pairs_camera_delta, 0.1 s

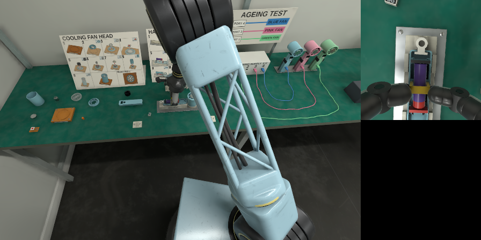R -46 -116 957, -20 54 81, -9 -84 54, 19, tips 0 -24 158, 30 111 168, 0 19 160, -30 111 167. Camera 796, 0 -55 -83

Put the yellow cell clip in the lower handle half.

position x=+1 y=+3 z=+4 grip=-15 thumb thumb_x=+0 thumb_y=+2 thumb_z=-1 index index_x=+0 index_y=+1 index_z=+0 middle middle_x=+0 middle_y=-2 middle_z=-1
